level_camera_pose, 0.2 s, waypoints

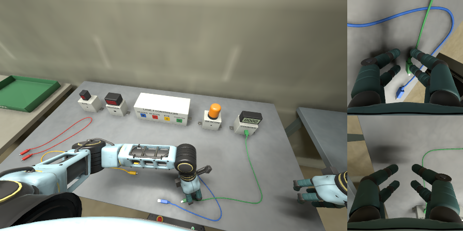R 427 496 73, 0 100 0, -98 0 20, 24, tips 19 -20 131, 19 20 131, -19 19 131, -19 -19 131. L 67 612 100, 14 95 -27, 32 -30 -90, 17, tips 19 17 131, 19 -17 131, -19 -17 131, -19 17 131. Base. Head 12 50. Camera 637, 0 77 64, 100 0 0
R607624268500600500402500520024t500500500i500500500m500500500r500500500 L517653275514595473532470410017t500500500i500500500m500500500r500500500 B500500500 E500500

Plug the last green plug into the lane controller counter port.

Rr500501500 L517654273514595472532469410017m500500501 E499500
